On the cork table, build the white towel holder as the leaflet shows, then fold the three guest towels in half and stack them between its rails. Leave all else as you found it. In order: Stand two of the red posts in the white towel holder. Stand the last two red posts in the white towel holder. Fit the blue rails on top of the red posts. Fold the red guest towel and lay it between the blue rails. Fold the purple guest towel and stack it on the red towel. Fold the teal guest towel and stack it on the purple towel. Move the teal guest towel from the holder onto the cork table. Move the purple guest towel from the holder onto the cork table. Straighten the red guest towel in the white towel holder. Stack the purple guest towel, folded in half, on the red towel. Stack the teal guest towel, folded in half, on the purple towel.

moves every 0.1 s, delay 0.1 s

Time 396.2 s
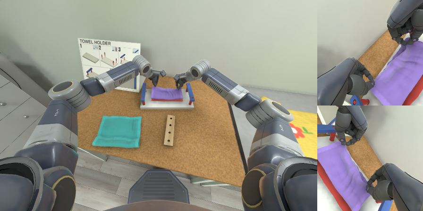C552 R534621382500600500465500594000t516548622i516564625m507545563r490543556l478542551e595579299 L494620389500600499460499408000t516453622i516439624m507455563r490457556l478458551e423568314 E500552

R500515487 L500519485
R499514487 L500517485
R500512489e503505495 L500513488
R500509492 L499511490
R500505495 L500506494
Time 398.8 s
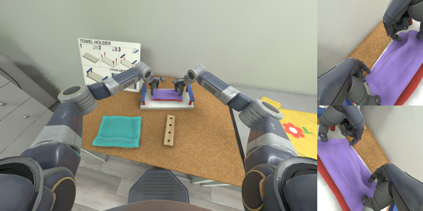C552 R534631383503600492465508593023t515520624i516572625m506544569r490541561l479540555e591581301 L493631387496600492460491409043t515493624i515413626m506456574r490460566l479461560e426573314 E500552

R499485500m500500505 L499485499e500490502
R499480499r500500502 L500480498
R499478498r500499501 L500478498
R500479498e500488504 L500480499
R500484499e500487504 L499484499
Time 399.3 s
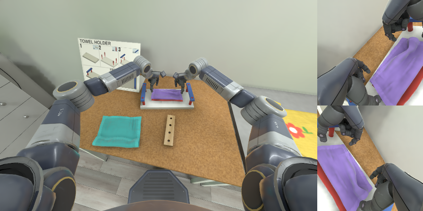C552 R534622384503600492465508593043t515507625i515586626m506544574r490541566l479539560e591578302 L493622387496600492460491409043t515493624i515414626m506456574r490460566l479461560e425568314 E500552

R500491499e498495503 L499491499
R500497499e497501502
Re498499502 L500499499
hold
hold
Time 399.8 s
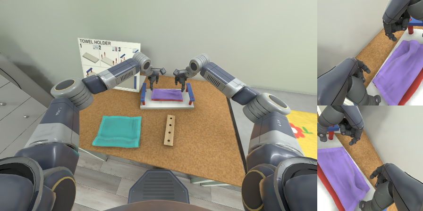C552 R534619384503600492465508593043t515507625i515586626m506544574r490541566l479539560e592574303 L493619387496600492460491409043t515493624i515414626m506456574r490460566l479461560e425566314 E500552

R501500494498499498500
R503502489495496497500
R504504485492493496500
R505505482490492496500
R504505484491493496500
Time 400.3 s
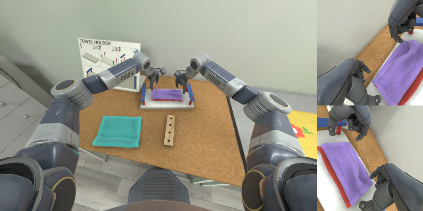C552 R536620379508598484459518589043t515507625i515586626m506544574r490541566l479539560e592573303 L493619387496600492460491409043t515493624i515414626m506456574r490460566l479461560e425566315 E500552

R503505488493495497500
R501509493496497498500
R500512496
R500513497
R501512499
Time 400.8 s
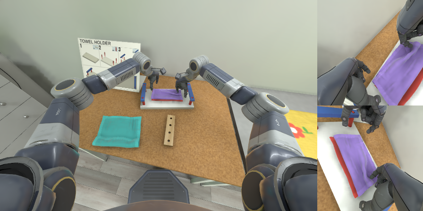C552 R537625374513596476454528584043t515507625i515586626m506544574r490541566l479539560e591574303 L493619387496600492460491409043t515493624i515414626m506456574r490460566l479461560e425566315 E500552

R500507504
R499502510
R499500513
R500500513
R500500512
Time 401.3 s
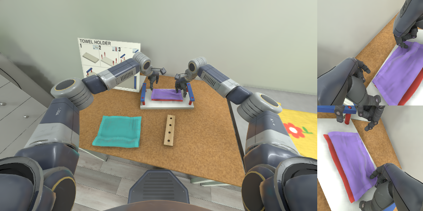C552 R538629379513596475454528584043t515507625i515586626m506544574r490541566l479539560e588576305 L493619387496600492460491409043t515493624i515414626m506456574r490460566l479461560e425566315 E500552

R500498510
R500492506
R500486502e497490504
R500479499
R500475498
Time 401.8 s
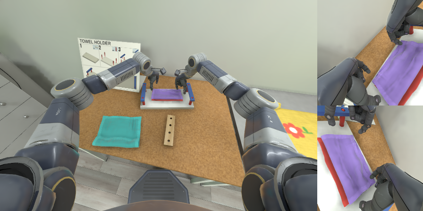C552 R538625383513596476454528584043t515507625i515586626m506544574r490541566l479539560e584573307 L493619387496600492460491409043t515493624i515414626m506456574r490460566l479461560e425566314 E500552

R500478499
R500484499
R499491498
hold
R500499499
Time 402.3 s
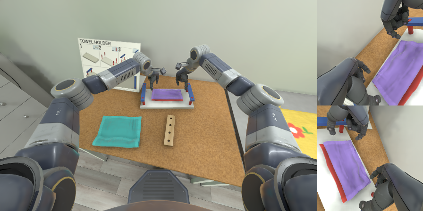C552 R538616383513596476454528584043t515507625i515586626m506544574r490541566l479539560e585569308 L493619387496600492460491409043t515493624i515414626m506456574r490460566l479461560e425566314 E500552

hold
R500498498 L500498498
R500494491 L500492492
R499488483 L499485485
R496481474e515494492 L497477476
R491479467e515493492 L493474469
R480484465502502501500e511496494 L483478466
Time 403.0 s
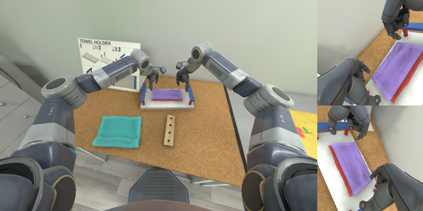C552 R537610374513596476454527585043t515507625i515586626m506544574r490541566l479539560e590568305 L492612380496600492460492409043t515493624i515414626m506456574r490460566l479461560e420564313 E500552

R468491467503503501500 L472487466500499499500e463493482
R460498470503503501500 L463495468501499499500
R457501473503503502500 L458500470
R456503473503502502500 L457502471500499500500
R457503473504502502500e483500510 L457503471500499499500e463507464
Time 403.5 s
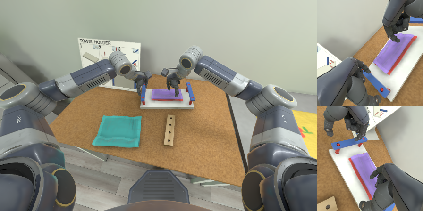C552 R518607359510598481458521588043t515507625i515586626m506544574r490541566l479539560e591567305 L474607363497600494461494408043t515493624i515414626m506456574r490460566l479461560e400561302 E500552

R457502473504503502500e480498511 L457503471501499499500e466506461
R457502473504503502500e476499512 L458503471501499500500e468506458
R457503473504503502500 L458503471501499500500e472506456
R458503474504503502500 L458503471501499500500
R458502474504503502500 L458502471
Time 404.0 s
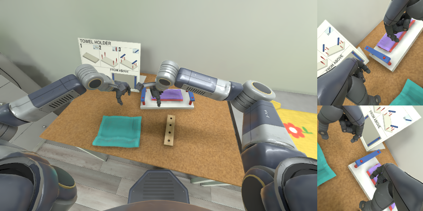C552 R493609345506599489462513592043t515507625i515586626m506544574r490541566l479539560e579567311 L451609348499600497463497407043t515493624i515414626m506456574r490460566l479461560e381565280 E500552

R458502473504503502500 L458502471500499500500
R458504473504503502500e460499508 L459504471501498499500e487508444
R460508474504503502500e461499506 L461507472
R466515479504503502500 L466515476501499500500
R474524483503503502500 L473524482
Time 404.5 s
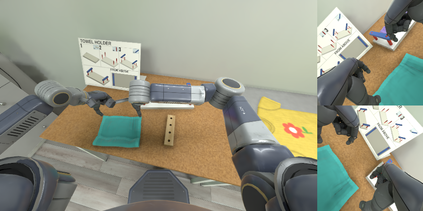C552 R470613332502600496467504594043t515507625i515586626m506544574r490541566l479539560e559567317 L428612333500600499465499406043t515493624i515414626m506456574r490460566l479461560e373570250 E500552

R485533489502502501500 L483532488
R493536494502501501500 L492536493
R498530497e497513497 L498531497501499500500e506515491
R500521498501500501500 L500522499
R501511499 L501511499
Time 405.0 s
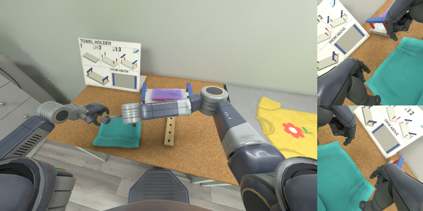C552 R464629328500600500469500595043t515507625i515586626m506544574r490541566l479539560e550576315 L421629329500600500467500406043t515493624i515414626m506456574r490460566l479461560e375581236 E500552

hold
hold
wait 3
R501499500
hold
hold
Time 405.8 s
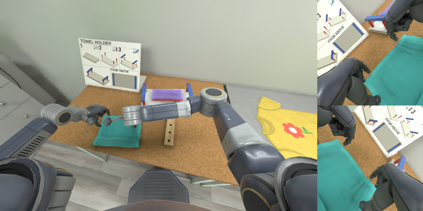C552 R464631328500600500469500595043t515507625i515586626m506544574r490541566l479539560e550577315 L421631329500600500467500406043t515493624i515414626m506456574r490460566l479461560e376582235 E500552

hold
R502506500499501500500 L502506499498500501500
R503513500498501499500 L502513499497499501500
R504514500 L501515500
R503512499500501500500 L500512500500499500500
R502510499 L500510499500498500500
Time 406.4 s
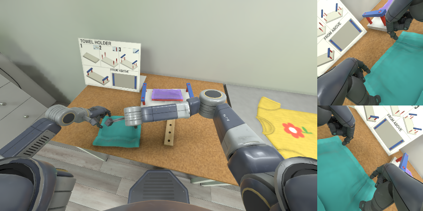C552 R465636328501600498470502595043t515507625i515586626m506544574r490541566l479539560e551580314 L422636329500600497468497405043t515493624i515414626m506456574r490460566l479461560e376584237 E500552

R501508499500501500500 L500508499
R501504499 L500504499
Rt500502500
R501502499t500509500i501492500m500500498r500500499l500500499
Rt500517499i501484499m500500497r500500497l500500497
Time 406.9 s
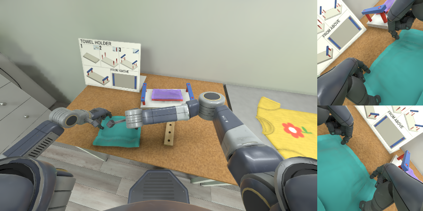C552 R465639329501600499472502596043t515507625i515587626m506544574r490541566l479539560e550582314 L421639329500600498469498405043t515493624i515413626m506456574r490460566l479461560e377586237 E500552

Rt501522497i502477497m500500497 L501502499t500496500i500503500
R501501497t503533492i504464492m500500497r500500497l501500497 L501502497499500501500t500488500i500511500
R500500495499499500500t503534488i504464488m500500497r500500497l501501497 L501501496499501501500t500488500i500511500
R500499495t502528489i503473489m500500497e499497501 L501501494t500490500i501500500
R500499495500499500500t502521491i503481492m500500497r500500497l500500498 L501501493499501500500t500491500
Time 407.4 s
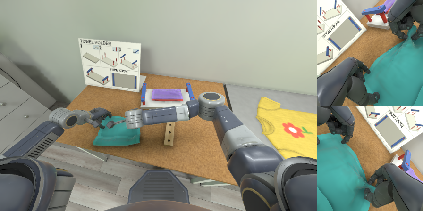C552 R465639328501600498471502596000t517539620i517555620m506544570r490541562l479539556e550582313 L421639329500600498469498405033t515483624i514416626m506456574r490460566l479461560e377586236 E500552

R499499495t502522490i503480491m500500497l500500498 L501501493t500492500
R500499495500499500500t502523490i503478490m500500497r499501497l500500498 L503501494499502500500t500492500i501500500
R500500496500498500500t502524489i503477489m500500497l500501498 L503501495t500491500
R501501496t502525488i503475488m500500497 L503501495499502501500t501497499i501508500
R501501496500499500500t502527487i504473486m500501498r500501498l500501499 L503501495t502484494i502524498m500500497r500500498l500500498
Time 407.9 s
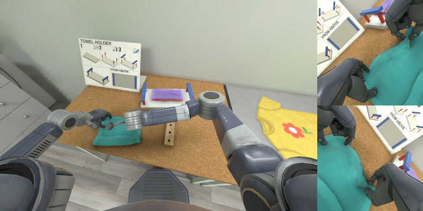C552 R464639326501600498469502595000t517541621i517556622m507544565r490541558l479540552e550581314 L422639327500600498467498406024t515472624i514411625m506456574r490460566l479461560e377586234 E500552

R500501496500499500500l500501499 L502501495499502500500t504472488i504539494r500500497l501500497
R500501496500499500500t503526488i505475487m500501499r500501499 L502501494t504469486i505539490m500500497
R500501496500499500500t502523490i504477489r500501499 L501500494t503477490i504528490m500500497r500500497l501499497
R500500496500498500500t501519492i503481492l500501500 L502499495500501500500t498517506i499495502m500500503r500500503l500500502
R500500495t501516494i503483494 L502499495500502500500t499504502i500510498m500500501r500500501l500500501
